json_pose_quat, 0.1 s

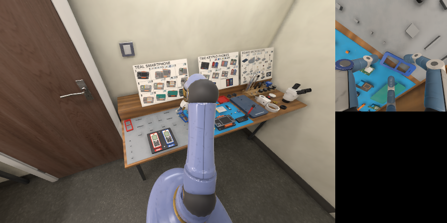R 523 -188 51, -2 0 -100, 98 19 -1, 63, tips 0 -40 142, 34 20 142, -34 20 142. Base. Camera 18 124 648, 68 -23 -69, -32 -95 0
{"arm": {"position": [0.523, -0.188, 0.051], "rotation": [0.006, -0.638, -0.770, 0.005], "gripper": 0.063, "thumb": [0.000, -0.040, 0.142], "index": [0.034, 0.020, 0.142], "middle": [-0.034, 0.020, 0.142]}, "base": [0.000, 0.000, 0.000]}

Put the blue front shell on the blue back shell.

{"arm": {"position": [0.534, -0.201, 0.047], "rotation": [0.000, -0.634, -0.774, 0.006], "middle": [-0.035, 0.020, 0.142]}}
